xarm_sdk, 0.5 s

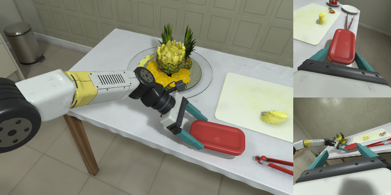R 416 -486 268, 91 38 -14, 35 -91 -22, 110. L 771 -326 64, 10 -79 -61, -99 -13 0, 97. Camera 328 -339 649, 63 29 -72, 41 -91 -1
right.set_servo_cartesian([415.7, -485.9, 268.4, -122.5, -75.2, -35.6])
right.set_gripper_position(850)
left.set_servo_cartesian([771.1, -326.4, 63.8, 179.6, -52.3, -82.4])
left.set_gripper_position(749)

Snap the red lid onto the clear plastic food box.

right.set_servo_cartesian([415.9, -486.0, 268.2, -122.5, -75.3, -35.6])
left.set_servo_cartesian([771.1, -326.2, 71.6, 179.7, -51.9, -82.4])
left.set_gripper_position(673)
